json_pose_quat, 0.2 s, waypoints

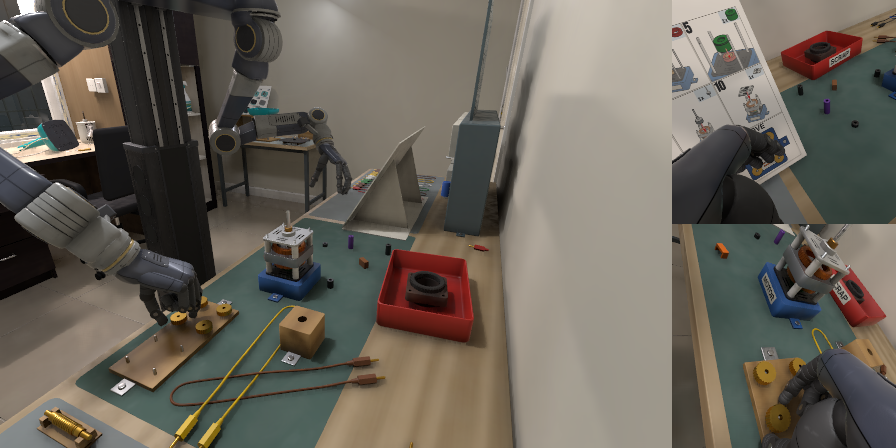R 355 -271 825, 0 0 -100, 52 86 0, 19, tips 15 23 124, 15 70 125, 7 44 74, -10 40 66, -21 39 60. L 242 305 903, 1 -42 -91, -100 -2 0, 95, tips 15 8 124, 21 -101 126, 4 -102 125, -13 -102 121, -28 -100 105. Base. Camera 855 -502 1202, -53 75 -39, 81 59 2
{"right": {"position": [0.355, -0.271, 0.825], "rotation": [0.001, 0.268, 0.963, 0.001], "gripper": 0.019, "thumb": [0.015, 0.023, 0.124], "index": [0.015, 0.070, 0.125], "middle": [0.007, 0.044, 0.074], "ring": [-0.010, 0.040, 0.066], "little": [-0.021, 0.039, 0.060]}, "left": {"position": [0.242, 0.305, 0.903], "rotation": [0.151, 0.697, -0.684, 0.157], "gripper": 0.095, "thumb": [0.015, 0.008, 0.124], "index": [0.021, -0.101, 0.126], "middle": [0.004, -0.102, 0.125], "ring": [-0.013, -0.102, 0.121], "little": [-0.028, -0.100, 0.105]}, "base": [0.000, 0.000, 0.000]}

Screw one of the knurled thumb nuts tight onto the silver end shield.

{"right": {"position": [0.356, -0.271, 0.826], "gripper": 0.020, "middle": [0.006, 0.044, 0.074]}, "left": {"position": [0.242, 0.306, 0.903], "little": [-0.028, -0.101, 0.104]}}
